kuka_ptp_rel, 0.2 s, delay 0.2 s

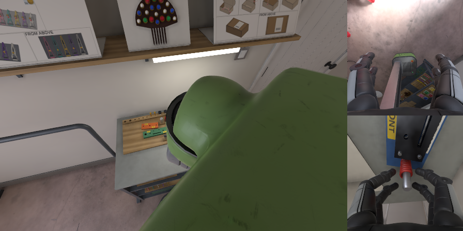R joints 83 44 -1 44 136 95 124, 85 -800 899, -24 -18 -95, 58 -81 0, 41, tips 18 -27 147, 18 30 146, -18 24 146, -18 -24 146. L joints 95 -29 91 53 65 -154 145, 47 569 1059, 0 0 -100, 100 -9 0, 126, tips 18 74 147, 18 -74 147, -18 -74 147, -18 74 147. Torso joints 822. Base. Head -60 52. Camera 68 -67 1662, 31 -54 -78, -87 -50 0

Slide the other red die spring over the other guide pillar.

R: PTP_REL {A1 0.02, A2 -0.92, A3 1.26, A4 1.52, A5 -0.92, A6 2.36, A7 -1.52}
R: GRIP(37.3)
R: SET_index({index_x 0.0, index_y -0.9, index_z -0.1})
L: PTP_REL {A1 0.00, A2 0.05, A3 -0.03, A4 -0.03, A5 -0.01, A6 0.01, A7 -0.01}
